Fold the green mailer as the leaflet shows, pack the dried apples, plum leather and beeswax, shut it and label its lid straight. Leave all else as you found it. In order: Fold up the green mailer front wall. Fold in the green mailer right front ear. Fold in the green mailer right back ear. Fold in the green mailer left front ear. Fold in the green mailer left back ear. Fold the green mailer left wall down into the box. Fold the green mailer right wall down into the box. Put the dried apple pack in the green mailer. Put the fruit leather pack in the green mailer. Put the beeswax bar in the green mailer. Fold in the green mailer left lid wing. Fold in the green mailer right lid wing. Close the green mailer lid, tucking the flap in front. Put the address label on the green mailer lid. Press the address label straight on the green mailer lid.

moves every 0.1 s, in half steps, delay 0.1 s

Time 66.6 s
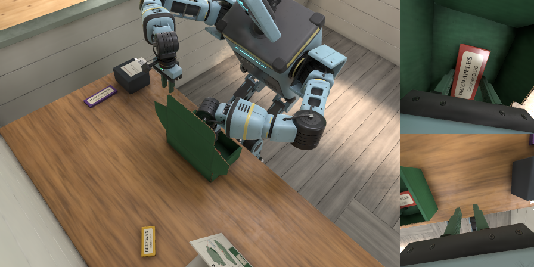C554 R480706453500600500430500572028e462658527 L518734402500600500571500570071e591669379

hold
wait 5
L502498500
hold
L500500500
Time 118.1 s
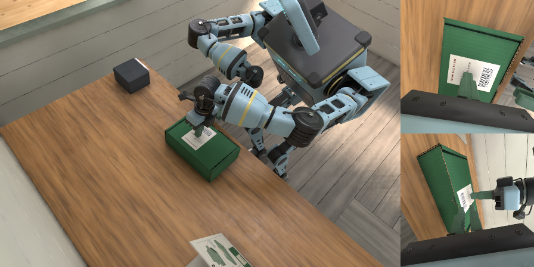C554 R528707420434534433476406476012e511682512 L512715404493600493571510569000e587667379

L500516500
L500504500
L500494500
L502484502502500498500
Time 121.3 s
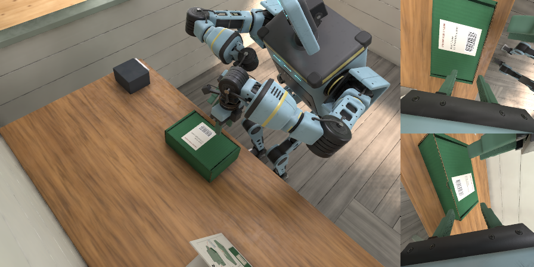C554 R521699430442556441460417461060e508674524 L536697395499600500572501570060e605660364

R480474531515500485500 L576480434
R487484519508500490500 L545488460
L514496487
L500500500
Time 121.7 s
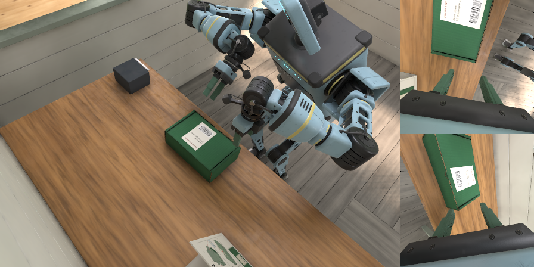C554 R519696435447564445455423455060e508670529 L547694386499600500572500570060e616660357

hold
R500500500
hold
hold
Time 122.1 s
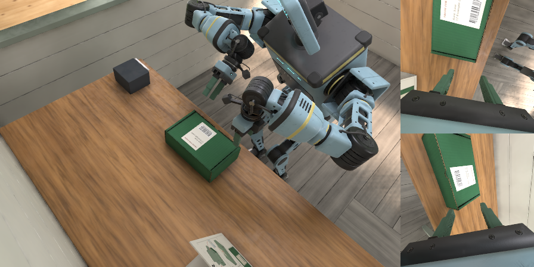C554 R519696435446564445455423455060e508670529 L547694386500600500572500570060e616660357

hold
hold
hold
hold
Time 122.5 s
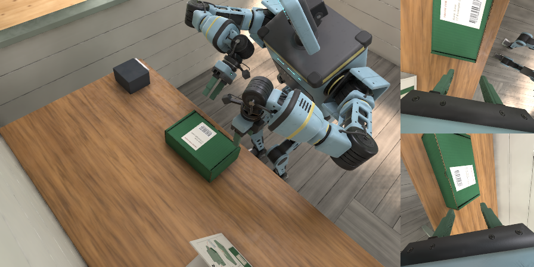C554 R519696435446564445455423455060e508670529 L547694386500600500572500570060e616660357

hold
hold
hold
hold
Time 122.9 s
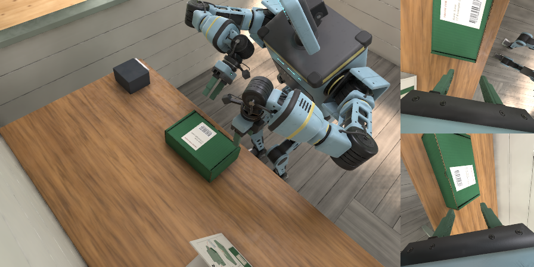C554 R518696435446564445455423455060e508670529 L547694386500600500572500570060e616660357

done
